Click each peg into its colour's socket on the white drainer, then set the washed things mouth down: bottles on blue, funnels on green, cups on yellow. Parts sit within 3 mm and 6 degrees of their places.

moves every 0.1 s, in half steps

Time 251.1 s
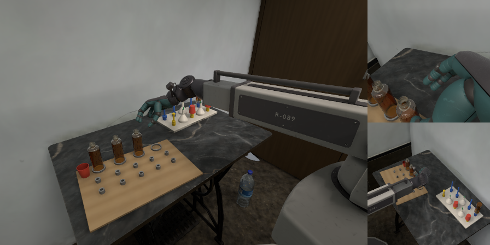C528 R458591415455571446424500565051t515514622i524580623m507580623r491531578l482532570e521555407

R480580475
R480580475t500502500i500497500m500498500
R483568479i500498500m500499500
R488550482t500507499i500496500m500497499r500500498l501500499
R490536486t500502500i500499500m500498500r501500500l501500501
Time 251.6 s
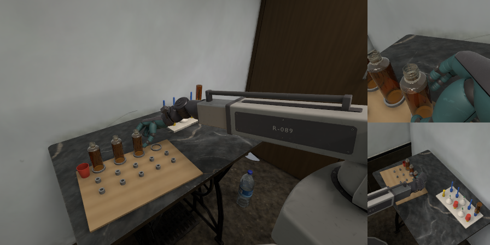C528 R453610409455571446424500565047t515517622i524578623m507579623r491531578l482532570e516571402

R492526490t500501500i500499500r500500499l501500500
R498514496t500505499i500497500m500496500r500499497l501500498
R500504500t500498500i500501500m499500500r499500500l500500501
Rt500498500m500501500r500500501
Rt500499501i500499500m500499500
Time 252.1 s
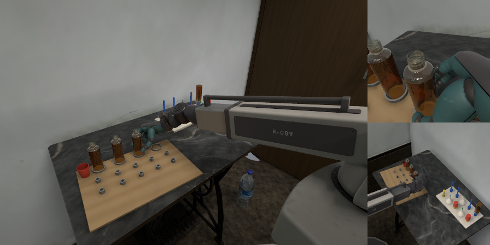C528 R452614407455571446424500565044t515518622i524577623m506577623r491531578l482532570e515574401

Rt500504500i500495500m500495500
Rt500505500
Rt500505500i500496500m500495500r500500499
Rt500504500i500496500m500495500
Rt500499500i500496500m500501500
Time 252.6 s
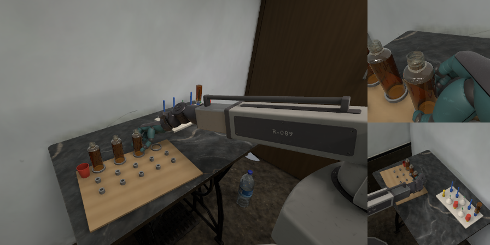C528 R452614407455571446424500565034t515522622i524571623m506571623r491531578l482532571e515574401

Ri500498500m500501500
Rt500506499m500497499r500500499l501500499
Rt501512498i499498500m500494499r500499496l501500497
Rt501510498m500495499l502499496
Ri500496499m500495499r500499496l502499496
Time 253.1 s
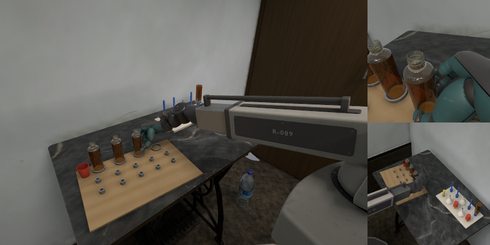C528 R452614407455571446424500565033t515523622i523571623m506571623r491530576l482532568e515574401

Ri500495499r500499496l502499496
Rr500499496l501499496
Rt500509498r500499496l501499496
Rm500495499r500499496l501500497
R501496503t500510498r500499496l501500497
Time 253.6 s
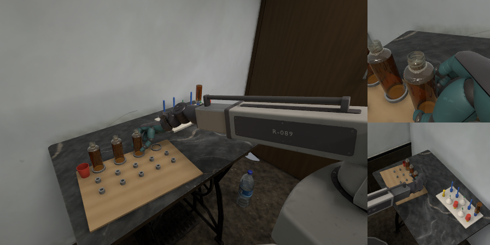C528 R452613407455571446424500565032t515523622i524570623m507571623r492529570l484530561e515574401

R501476503m500494499r500499496
R502456504504500498500m499494498r500499496l500500498
R502456508511500490500r500500496
R502468516521500483500t501511497i499495499l500501499
R501482520526500479500r500500497l500501499
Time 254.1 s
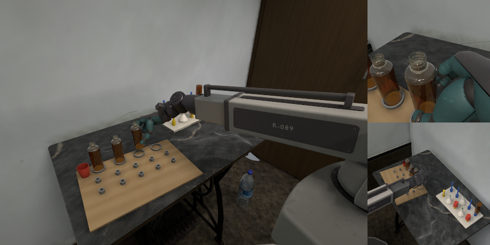C528 R452605410461580454424500565032t515523622i524569623m506570623r492528566l483530558e514564400

R500492522528500475500
R500498522528500475500
R501500520530500477500t501512497m500494498r500501498
R501502520531500475500
R501504520529500474500r500501498
